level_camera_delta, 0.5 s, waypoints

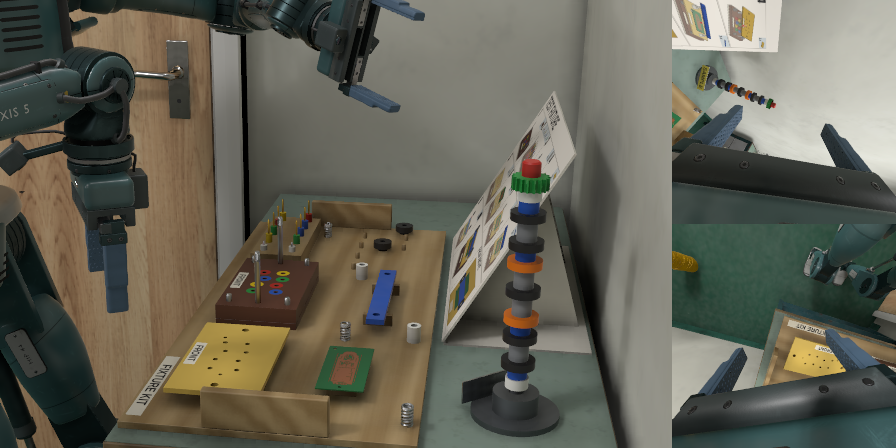R -237 380 969, -1 100 0, -37 -1 93, 110. L 83 196 1261, 68 22 -70, 22 -97 -8, 110. Base. Camera 557, 0 31 95, 100 -1 0

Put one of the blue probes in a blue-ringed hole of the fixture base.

R501501501 L470620650461413610500 B500500500
